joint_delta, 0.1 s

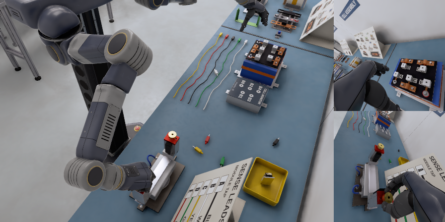R joints 5 107 120 74 -91 -95 -137, 485 -370 169, 0 0 -100, 43 90 0, 20, tips 16 29 124, 24 64 125, 6 64 125, -10 40 58, -21 40 53. L joints 85 69 -65 104 39 -94 55, 441 510 232, 8 1 -100, -59 -81 -6, 96, tips 15 12 123, 21 -106 124, 4 -106 125, -13 -107 122, -28 -104 102. Torso joints 639. Base. Camera 754 -587 902, -38 52 -76, 81 59 -1

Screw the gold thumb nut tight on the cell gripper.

R439521466635610596621485t502523492i498489496m500489496r500501498l500501499 L500500500499500500500500 B500500500
